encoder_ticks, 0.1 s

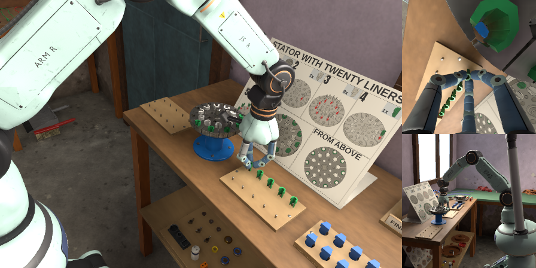R joints 14 31 91 3 47 -18, 504 -127 40, 0 0 -100, 100 5 0, 7, tips 0 -12 146, 10 6 146, -9 5 146. Torso joints 200. Base. Camera 16 -510 568, 50 62 -60, 81 -59 7
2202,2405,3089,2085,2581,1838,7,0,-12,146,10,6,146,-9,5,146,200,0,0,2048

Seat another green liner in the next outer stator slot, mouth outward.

2203,2386,3084,2084,2606,1844,0,0,-8,144,6,4,144,-6,3,144,200,0,0,2048
